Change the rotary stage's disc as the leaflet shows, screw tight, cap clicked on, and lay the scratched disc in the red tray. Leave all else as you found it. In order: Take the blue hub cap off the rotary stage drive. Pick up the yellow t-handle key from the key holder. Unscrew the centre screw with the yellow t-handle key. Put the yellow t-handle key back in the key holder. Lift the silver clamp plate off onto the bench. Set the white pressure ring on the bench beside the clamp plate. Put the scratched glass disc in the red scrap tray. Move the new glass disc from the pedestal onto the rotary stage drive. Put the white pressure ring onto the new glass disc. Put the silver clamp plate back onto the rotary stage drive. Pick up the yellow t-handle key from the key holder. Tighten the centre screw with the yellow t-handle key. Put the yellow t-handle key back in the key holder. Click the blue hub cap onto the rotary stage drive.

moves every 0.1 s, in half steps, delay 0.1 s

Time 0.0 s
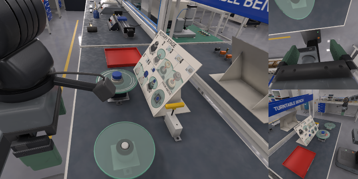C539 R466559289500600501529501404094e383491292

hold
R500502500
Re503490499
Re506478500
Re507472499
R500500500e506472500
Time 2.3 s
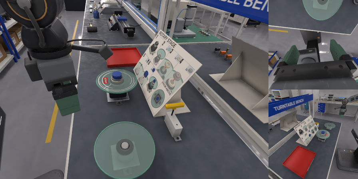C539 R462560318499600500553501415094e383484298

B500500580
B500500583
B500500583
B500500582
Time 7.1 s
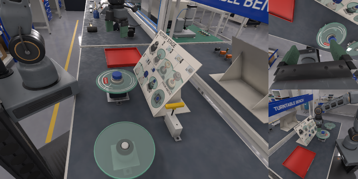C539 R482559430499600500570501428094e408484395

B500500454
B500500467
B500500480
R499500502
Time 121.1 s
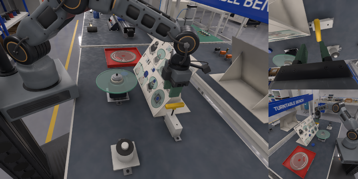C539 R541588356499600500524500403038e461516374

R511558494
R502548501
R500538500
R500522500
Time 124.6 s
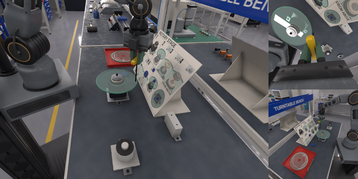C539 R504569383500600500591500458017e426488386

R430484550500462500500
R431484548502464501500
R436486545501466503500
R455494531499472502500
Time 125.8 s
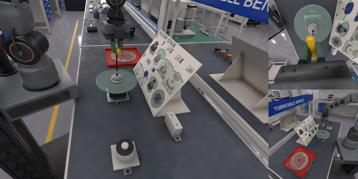C539 R484566397500600500593500536017e406484389

R500518500
R500520500
R500516500
R498512499
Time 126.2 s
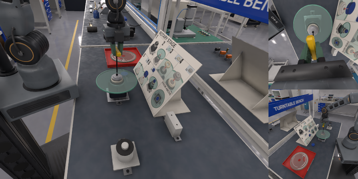C539 R484569397500600500593500536017e407484389

R498510499
R500508500
R502506501500506500500
R500504500502534501500
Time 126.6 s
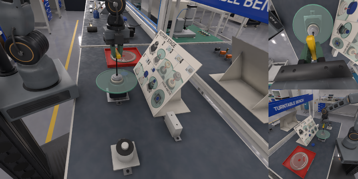C539 R484571396500600500594500535017e408484389

R500502500503566499500
R500502500501582498500
R500502500500586500500
R500502500500586500500
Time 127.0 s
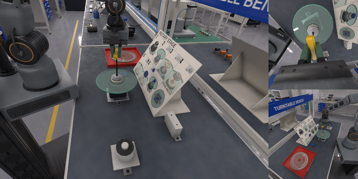C539 R484571396500600500599500489017e408484389

R500502500501586498500
R499502502501594498500
R499502502501600498500
R500502500501602498500
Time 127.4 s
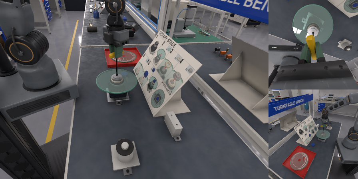C539 R483571397500600500571500430017e408484389

R500502500501606498500
R500502500501604498500
R499502502500604500500
R501502503500604500500
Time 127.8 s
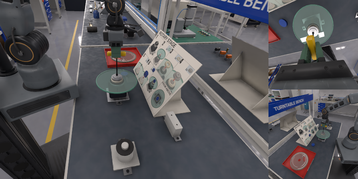C539 R483571397500600500503500400017e407484389

R502502501500604500500
R500502500501604498500
R500502500501604498500
R502502501500604500500
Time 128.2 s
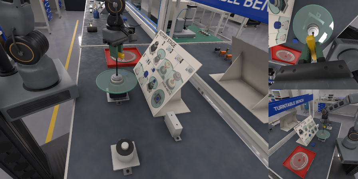C539 R483571397500600500433500426017e408484389

R502502501500606500500
R502502501500604500500
R500502500500604500500
R502502501500604500500
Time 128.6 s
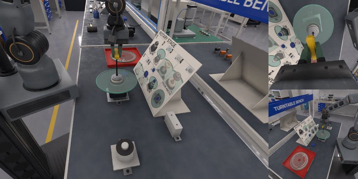C539 R484571397500600500400500494017e408484389

R501502498500604500500
R501502498500604500500
R501502498500604500500
R500502500500606500500
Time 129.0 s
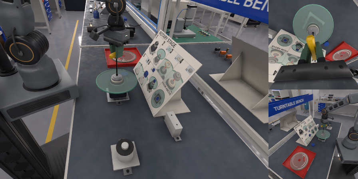C539 R484571397500600500424500565017e408484389

R500502500500596500500
R500498500500546500500
R500494500500492500500
R500486500500470500500
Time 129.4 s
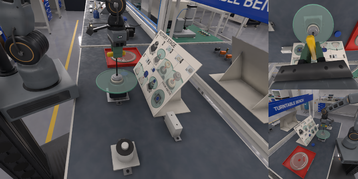C539 R484571397500600500463500593017e408484389

R500482500500466500500
R500486500499440502500
R497494501499410502500
R497498501500394500500
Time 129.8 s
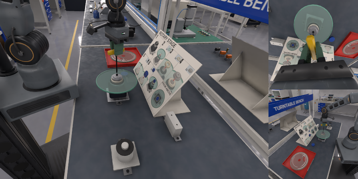C539 R484568397500600500431500572017e407484389

R497498501500394500500
R500498500500394500500
R500498500500392500500
R498498499500392500500
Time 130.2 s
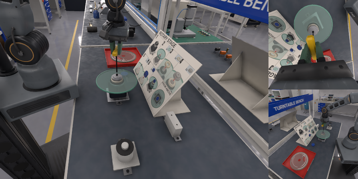C539 R484568397500600500400500502017e406484389

R498498499497392501500
R499498497497392501500
R501498498499392502500
R499498497500392500500
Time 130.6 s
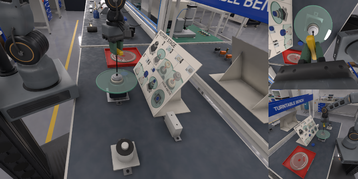C539 R483568397500600500429500430017e406484389

R498498499500392500500
R498498499500392500500
R501498498499392502500
R503498499499390502500
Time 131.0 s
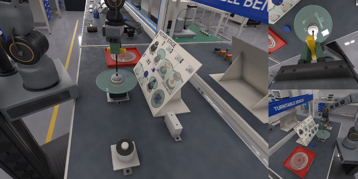C539 R483567397500600500500500400017e405484389

R503498499500392500500
R501498498500392500500
R501496498498392499500
R501496498498392499500
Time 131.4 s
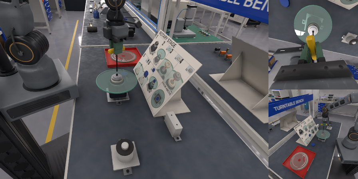C539 R483567396500600500572500430017e406484389

R502498501500392500500
R502498501499392502500
R502498501499392502500
R502498501500392500500
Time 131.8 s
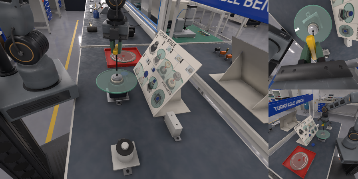C539 R484566397500600500600500503017e406484389

R502498501500392500500
R502498501500392500500
R501498503500400500500
R500498500500436500500
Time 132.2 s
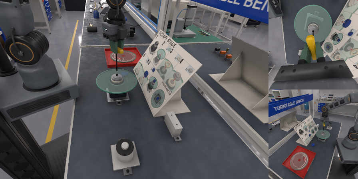C539 R484566397500600500568500573017e406484389

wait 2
R500500500500500500500
hold
R500502500
R500510500
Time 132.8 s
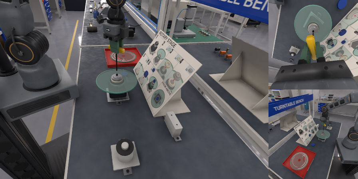C539 R484566397500600500553500585017e406484389

R502518501
R502518501
R500516500
R498512499
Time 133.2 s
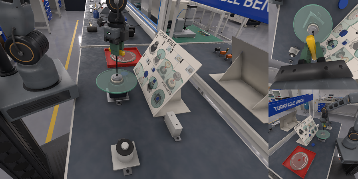C539 R484569397500600500553500585017e407484389

R500510500
R500508500
R500506500500506500500
R500502500501542498500
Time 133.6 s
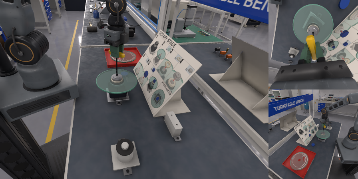C539 R484571397500600500554500584017e408484389

R500502500501582498500
R500502500500600500500
R500502500500604500500
R498502499501604498500
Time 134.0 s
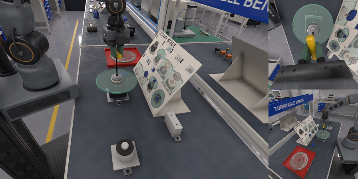C539 R484571397500600500591500541017e408484389

R498502499501606498500
R500502500503604499500
R500502500502606501500
R500502500501604498500
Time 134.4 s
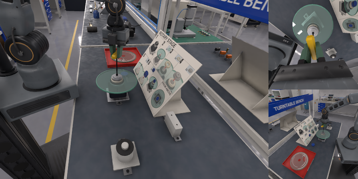C539 R484571396500600500594500465017e408484389

R499502502501604498500
R499502502501606498500
R500502500500606500500
R500502500501606498500
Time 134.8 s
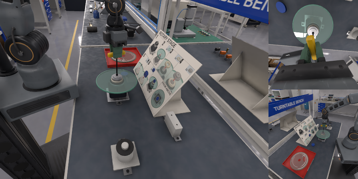C539 R483571397500600500542500409017e408484389

R500500500501604498500
R500500500501604498500
R501502503500604500500
R501502503500604500500
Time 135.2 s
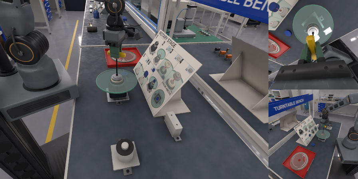C539 R483571397500600500467500406017e407484389

R502502501500606500500
R500502500501606498500
R500502500501604498500
R502502501500604500500
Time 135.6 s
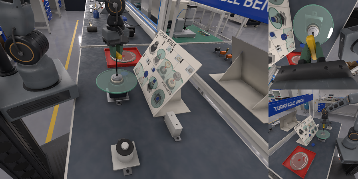C539 R483572397500600500410500456017e408484389

R502502501500604500500
R502502501500606500500
R500500500500606500500
R502502501500606500500
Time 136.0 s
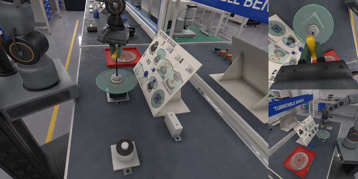C539 R484572397500600500405500531017e408484389

R500502500500604500500
R501502498500604500500
R501500498500594500500
R500498500500546500500
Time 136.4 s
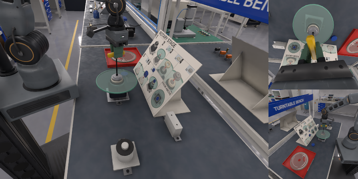C539 R484572397500600500453500588017e408484389

R500494500500494500500
R500486500500472500500
R500482500499466502500
R499486502499438502500
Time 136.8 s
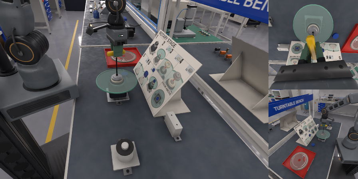C539 R484570397500600500452500588017e408484389

R497494501500410500500
R498498499500396500500
R498498499500394500500
R500498500499392502500
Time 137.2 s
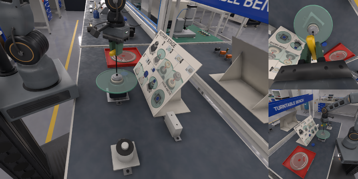C539 R484568397500600500409500540017e407484389

R498498499499392502500
R498498499500392500500
R498498499500392500500
R499498497500392500500
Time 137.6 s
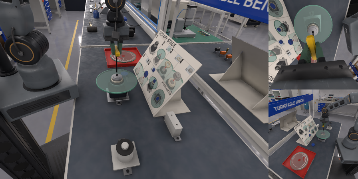C539 R483568397500600500407500463017e406484389

R501498498500392500500
R501498498500392500500
R500498500497392501500
R501498498497392501500
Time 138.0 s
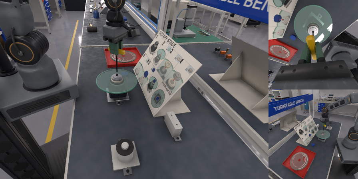C539 R483568397500600500462500408017e406484389

R501498498500392500500
R501498498500392500500
R501496498500392500500
R501496498499392502500
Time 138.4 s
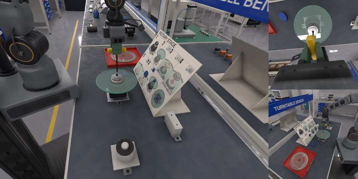C539 R483567397500600500539500408017e406484389

R501498498499392502500
R502498501498392499500
R502498501500392500500
R502498501500392500500
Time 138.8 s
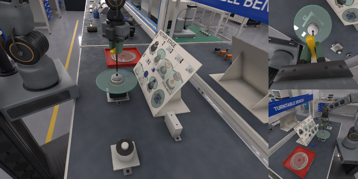C539 R484567397500600500593500464017e406484389

R502498501500394500500
R502498501498394499500
R502498501498392499500
R502498501500390500500
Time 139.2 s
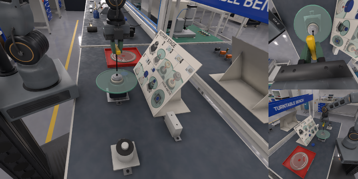C539 R484566397500600500591500541017e406484389

R499498502499400502500
R499498502500436500500
R500498500500476500500
hold
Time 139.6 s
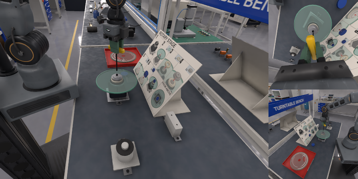C539 R484566397500600500553500585017e406484389

R500500500
R502502501
R502510501
R500518500
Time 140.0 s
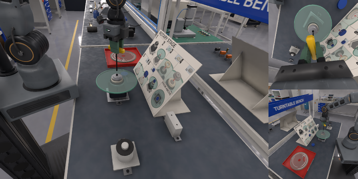C539 R484566397500600500553500585017e406484389

R500520500
R500516500
R500512500
R500510500
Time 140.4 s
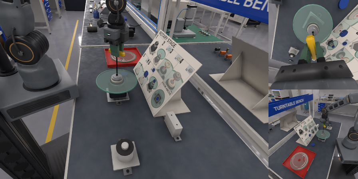C539 R484570397500600500553500585017e408484389

R500508500
R500506500500506500500
R500502500500542500500
R500502500501582498500
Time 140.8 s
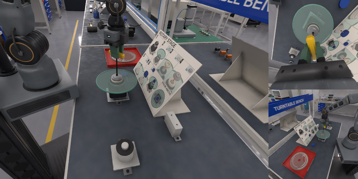C539 R484572397500600500558500582017e409484389

R501502498501600498500
R501502498503604499500
R501502498503606499500
R498502499501606498500
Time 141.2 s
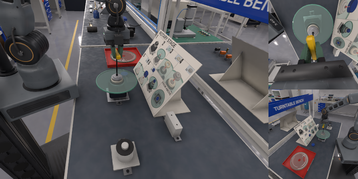C539 R484572396500600500598500522017e408484389

R498502499500604500500
R500502500500604500500
R500502500500604500500
R497502501501606498500
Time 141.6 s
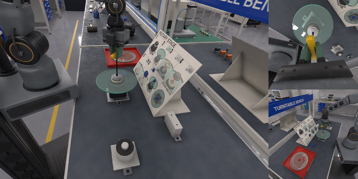C539 R484572396500600500585500448017e408484389

R497502501501606498500
R499502502501606498500
R500502500500604500500
R500502500500604500500
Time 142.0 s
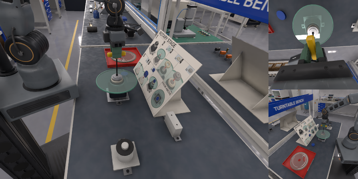C539 R483572397500600500524500403017e408484389

R500502500501606498500
R499502502501604498500
R499502502500606500500
R501502503500606500500
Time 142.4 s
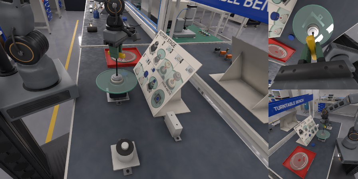C539 R483572397500600500450500414017e407484389

R502502501500606500500
R502502501500604500500
R502502501501604498500
R500502500501604498500
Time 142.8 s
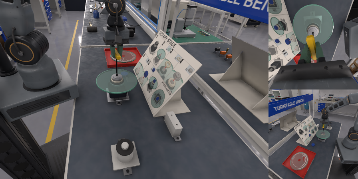C539 R483572397500600500404500473017e408484389

R502502501501606498500
R502502501500606500500
R502502501502604501500
R503502499502604501500
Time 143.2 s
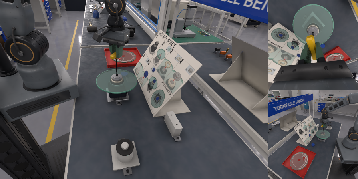C539 R484572398500600500413500549017e408484389

R503502499500606500500
R502500501500596500500
R500498500500546500500
R500494500500494500500
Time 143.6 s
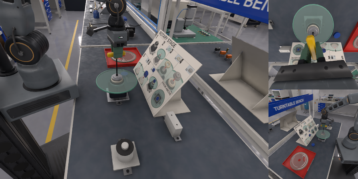C539 R484572397500600500465500594017e409484389

R500486500500472500500
R500482500500466500500
R497488501500438500500
R497494501500410500500
